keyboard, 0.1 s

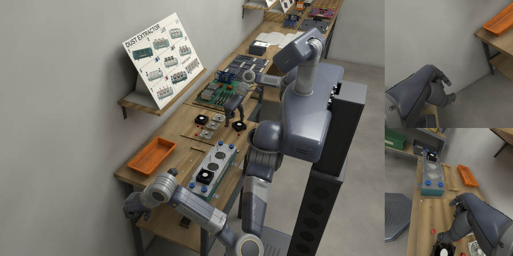R 207 972 1364, 9 98 -18, -85 -2 -53, 55, tips 15 -1 124, 15 94 125, 6 44 74, -10 40 66, -21 40 59. L -184 910 724, 0 100 -1, 89 -1 -45, 11, tips 15 -29 125, 15 -65 126, 7 -44 74, -10 -40 66, -21 -39 60. Base. Camera 1064, -1 59 80, 100 1 0

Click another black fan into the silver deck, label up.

R> d8 f8 w17 e2 l1 L> x1
